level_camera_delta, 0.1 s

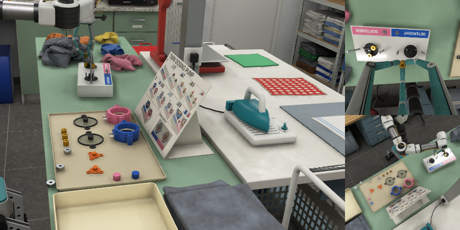R -363 578 1960, 0 100 -1, -29 -1 -96, 15, tips 0 -14 199, 13 6 199, -12 7 200. Base. Camera 752, 3 40 92, 100 -7 0

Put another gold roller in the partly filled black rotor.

R501498571501502500485t500503499i494496498m506496498 B500500500
